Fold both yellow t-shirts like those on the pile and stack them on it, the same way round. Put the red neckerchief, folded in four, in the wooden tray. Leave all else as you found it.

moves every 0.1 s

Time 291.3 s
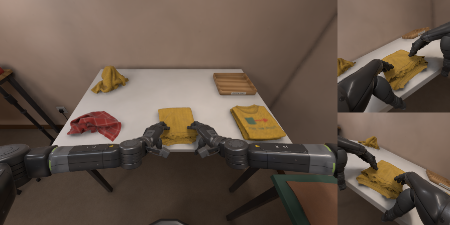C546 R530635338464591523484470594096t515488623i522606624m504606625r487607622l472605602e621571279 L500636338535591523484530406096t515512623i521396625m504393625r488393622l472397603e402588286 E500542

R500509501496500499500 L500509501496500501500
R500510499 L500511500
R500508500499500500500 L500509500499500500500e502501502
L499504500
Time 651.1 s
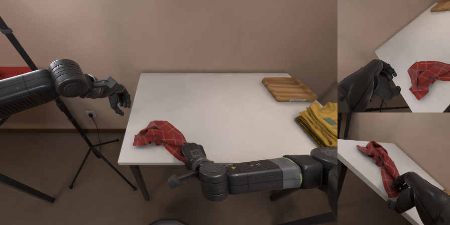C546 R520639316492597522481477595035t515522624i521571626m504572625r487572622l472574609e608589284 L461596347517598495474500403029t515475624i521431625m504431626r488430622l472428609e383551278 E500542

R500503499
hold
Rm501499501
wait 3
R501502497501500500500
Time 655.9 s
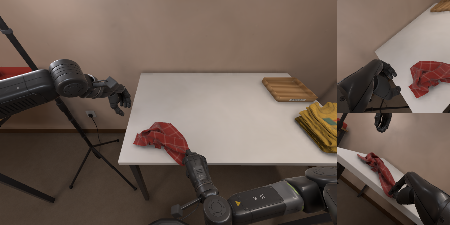C546 R521638312486583554484444581000t509552620i521548625m504563623r487552622l473554609e609598276 L461596347517598495474500403029t515475624i521431625m504431626r488430622l472428609e383551278 E500542

hold
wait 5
R500496500499500500500
R500491500498500500500
R500485502496500499500
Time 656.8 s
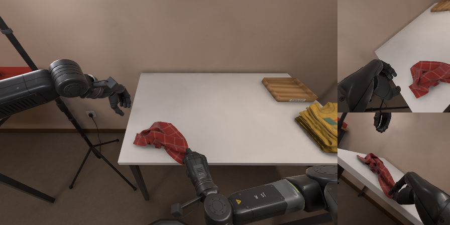C546 R520637312486584553484445582000t509552620i521547625m504563623r487552622l473554609e609597277 L461596347517598495474500403029t515475624i521431625m504431626r488430622l472428609e383551278 E500542

R500481503495500499500
R499477506494500499500e500486512
R499475507493500499500e499484514
R498474508494500499500e498483514
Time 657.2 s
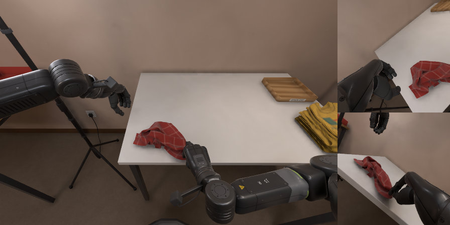C546 R520628315487589545483454587000t509552620i521547625m504563623r487552622l473554609e609592281 L461596346517598495474500403029t515475624i521431625m504431626r488430622l472428609e383550278 E500542

R498474508494500499500e498484513
R497475509494500499500t511528482e497483513
R497475510494500500500e497483513
R496475512495500500500e496482513
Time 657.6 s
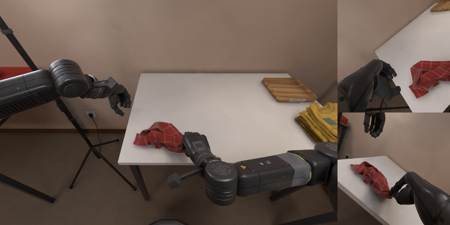C546 R519618319488592537483461590000t509553620i521547625m504563623r487552622l473554609e608585286 L461596347517598495474500403029t515475624i521431625m504431626r488430622l472428609e383550278 E500542

R496476513495500500500
R496478513495500499500
R497481511495500499500
R498486509497500500500
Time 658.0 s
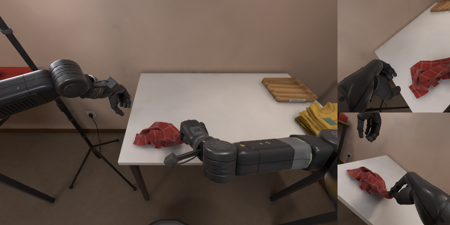C546 R517610323489595531482468593000t509553620i521547624m504563623r487552622l473554609e606579290 L461596347517598495474500403029t515475624i521431625m504431626r488430622l472428609e383551278 E500542

R498490506498500500500
R499494503
hold
hold
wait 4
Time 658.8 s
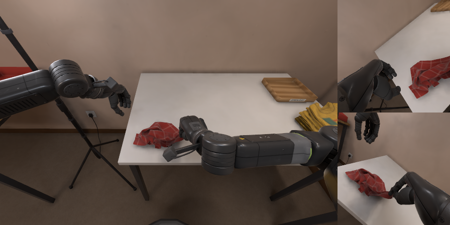C546 R517609325489595530482469593000t509553620i521547624m504563623r487552622l473554609e606577292 L461596347517598495474500403029t515475624i521431625m504431626r488430622l472428609e383551278 E500542

hold
hold
hold
hold
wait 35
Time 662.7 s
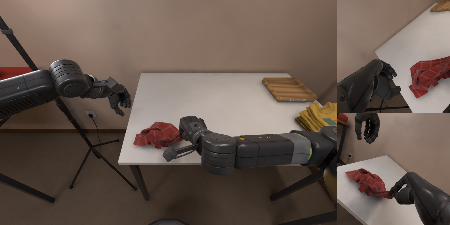C546 R517609325489595530482469593000t509553620i521546624m504563623r487552622l473554609e606577292 L461596347517598495474500403029t515475624i521431625m504431626r488430622l472428609e383551278 E500542

hold
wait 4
R500495501 L499498499500500499500t500505500i500495500m500495500r500496500l500496500
R499490504500500501500 L498497499500500498500t500511500i500490500m500490500r500490500l500490500
R498484508 L496496500499501496500
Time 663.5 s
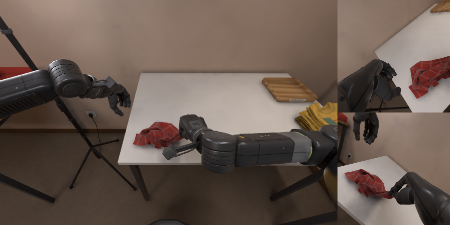C546 R516607326489595530482469593000t509553620i521546624m504563623r487552622l473554609e606577292 L461596347518598495474500403038t515479624i521426625m504426626r488426622l472424610e382551277 E500542

R498479511e498485507 L495495500499501495500
R498474514 L494495500499501494500
R497471516500501501500 L493495500499502493500
R497469516 L493494501498502493500
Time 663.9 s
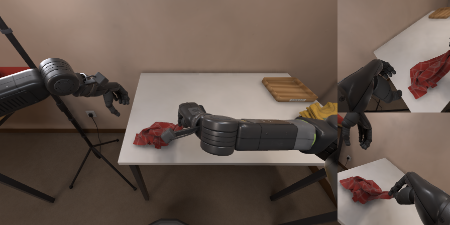C546 R515598331488595529482469593000t509553620i521546624m504563623r487552622l473554609e604570295 L458594347526596493472501404050t515486624i521421625m504421626r488420622l472418609e380552274 E500542

R498469516500500501500 L494494501498502493500
R499469516500500501500 L495494501499502493500
R499469516e498481505 L496495501499501493500
R500469515500500501500e496481505 L497495501498501493500
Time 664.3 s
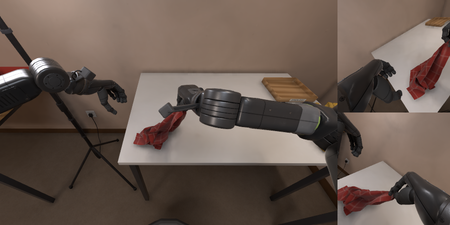C546 R514586338487595529483469594000t509553620i521546624m504563623r487552622l473554609e603564297 L456592348535593490470501405050t515486624i521421625m504421626r488420622l472418609e378553271 E500542

R501469515500500502500e498482503 L498494502498502493500
R501470515501501502500 L499494502499502493500
R502468515 L500493502499502493500
R502469514502501501500 L500495501498502493500
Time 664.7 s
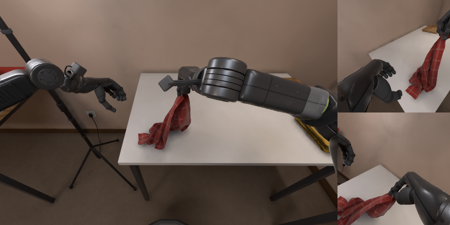C546 R514573345485594530484468593000t509553620i521546624m504563623r487552622l473554609e602557299 L456590348544589487468502405050t515486624i521421625m504421626r488420622l472418609e378554270 E500542

R503469515 L500493502498502494500
R503469515502501501500 L500493503498501494500
R504468515502501502500 L500494503498501494500
R504468514502501502500 L500495503499502493500
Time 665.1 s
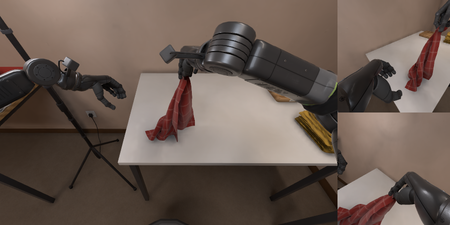C546 R515561351484593532486466593000t509553620i521546624m504563623r487552622l473554609e600552300 L456588350551584483466502406050t515486624i521421625m504421626r488420622l472418609e378555271 E500542

R504469513502500501500e497483501 L501495503499502493500
R504468513502500501500 L500496503498502494500
R504468513502501501500 L500496503498502494500
R504467512502501502500 L501497503498502494500
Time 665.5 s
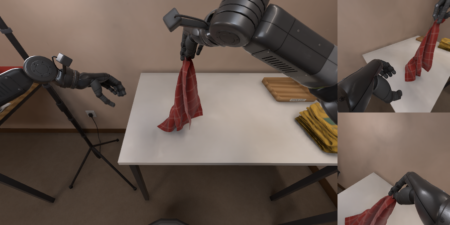C546 R516550356483593534486464592000t509553620i521546624m504563623r487552622l473554609e598545300 L456586351557580480464503407050t515486624i521421625m504421626r488420622l472418609e379557271 E500542

R505468511502501501500 L502499504498502493500
R505468510503501501500 L503499504497502493500
R505467510503501501500 L505500504497502493500
R506468510503501501500 L508499504497502493500
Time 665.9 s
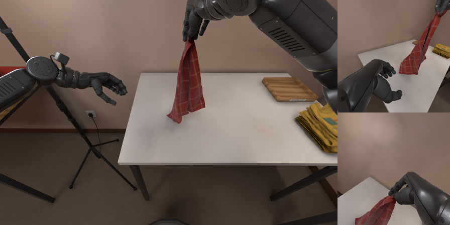C546 R517536362482591537488461591000t509553620i521546624m504563623r487552622l473554609e596540301 L457586353565572475461504408050t515486624i521421625m504421626r488420622l472418609e380560273 E500542

R507466510502501501500 L511500505497503493500e508505510
R507467509502501501500 L513500505497503492500e509505511
R507467508503501501500 L514500505497502492500
R507471507 L513501504497502494500
